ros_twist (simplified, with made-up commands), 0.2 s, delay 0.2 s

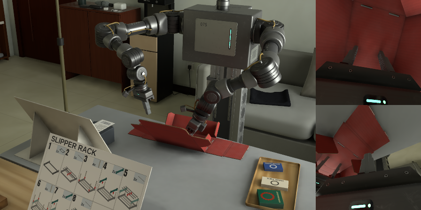R 417 -219 852, -14 21 -97, -44 -89 -12, 0. L 448 9 778, 1 -41 -91, -100 -3 0, 60. Base. Camera 2063 701 1684, -82 -43 -39, -47 88 1

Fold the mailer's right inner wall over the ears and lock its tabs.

right_twist: {linear: {x: 0.032, y: -0.109, z: -0.073}, angular: {x: -0.23, y: -0.28, z: 0.67}}
right_gripper: {position: 0.000}
left_twist: {linear: {x: 0.000, y: 0.000, z: 0.000}, angular: {x: 0.00, y: 0.00, z: 0.00}}
left_gripper: {position: 0.060}
cmd_vel: {linear: {x: 0.000, y: 0.000}, angular: {z: 0.00}}
